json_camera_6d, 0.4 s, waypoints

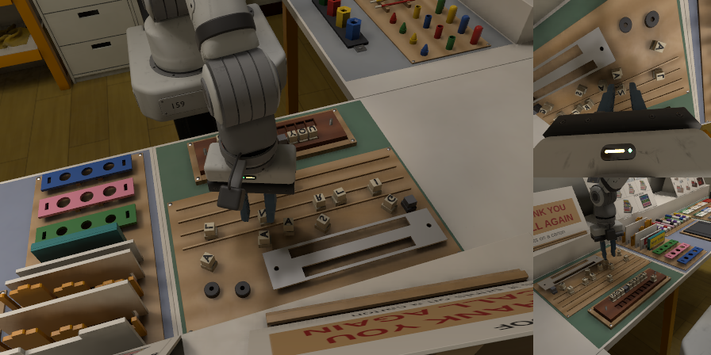R -13 51 607, 6 65 76, -99 -3 11, 26. Camera 1349, -6 -65 -75
{"arm": {"position": [-0.013, 0.051, 0.607], "rotation": [-0.096, 0.760, -0.643, -0.993, -0.032, 0.111], "gripper": 0.026}}

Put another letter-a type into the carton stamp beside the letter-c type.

{"arm": {"position": [-0.005, 0.072, 0.602], "rotation": [0.027, 0.756, -0.654, -0.998, 0.062, 0.030], "gripper": 0.026}}
